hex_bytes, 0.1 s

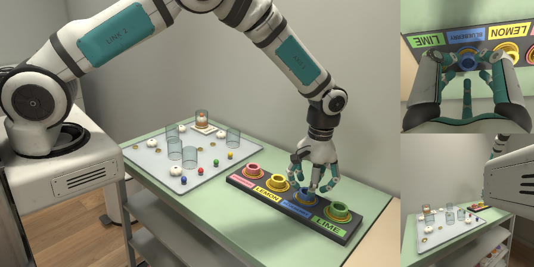R 306 502 685, 0 100 0, 25 0 97, 54, tips 0 -35 146, 34 -11 147, 21 28 147, -20 28 147, -33 -11 146. Base. Camera 581, 0 45 89, 100 0 0

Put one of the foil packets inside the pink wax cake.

800800800800800800A7B800800800800800800800800800800800800800800800800800800
